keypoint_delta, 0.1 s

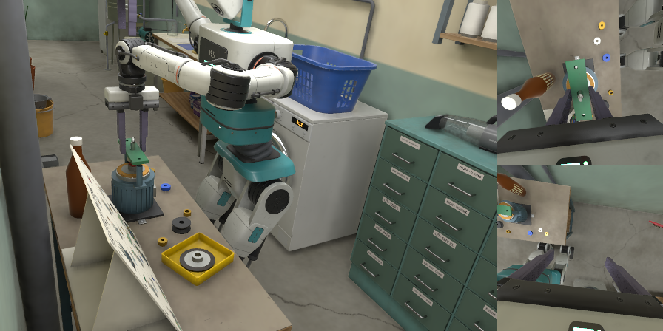R -390 227 1462, 0 100 0, -48 0 88, 128. L -265 473 1038, 0 100 0, 87 0 49, 42. Base. Camera 1432, 5 43 90, 99 -11 0

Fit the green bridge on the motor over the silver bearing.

R500500500 L500508500491500495509500505
